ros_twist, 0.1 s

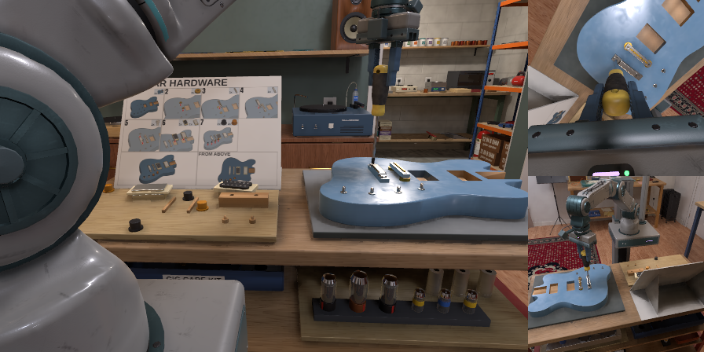R 610 -354 1115, 0 0 -100, -73 -69 0, 31. Camera -96 -152 1134, 95 7 -31, 7 -100 -2

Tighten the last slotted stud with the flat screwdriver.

twist: {linear: {x: -0.015, y: -0.003, z: 0.000}, angular: {x: 0.00, y: 0.00, z: -1.82}}
gripper: {position: 0.022}
